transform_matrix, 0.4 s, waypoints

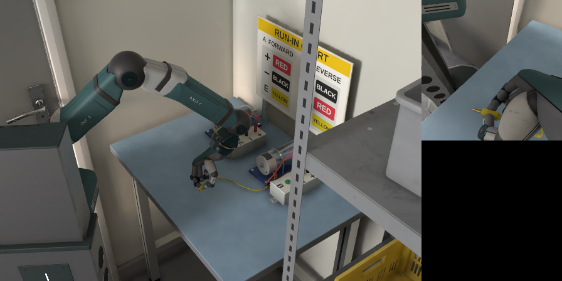R 102 -417 68, -59 11 -80, 62 70 -36, 0, tips 18 34 107, 18 54 109, 6 44 63. Base. Camera -992 -444 1074, 80 0 -60, -3 -100 -3
matrix: -0.519 0.620 -0.588 0.102 0.706 0.699 0.113 -0.417 0.481 -0.357 -0.801 0.068; gripper: 0.000; thumb: 0.018 0.034 0.107; index: 0.018 0.054 0.109; middle: 0.006 0.044 0.063
base: 0.000 0.000 0.000

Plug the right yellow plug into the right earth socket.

matrix: -0.379 0.718 -0.583 0.107 0.904 0.422 -0.067 -0.469 0.198 -0.553 -0.809 0.101; thumb: 0.019 0.043 0.101; index: 0.022 0.042 0.101; middle: 0.006 0.045 0.063
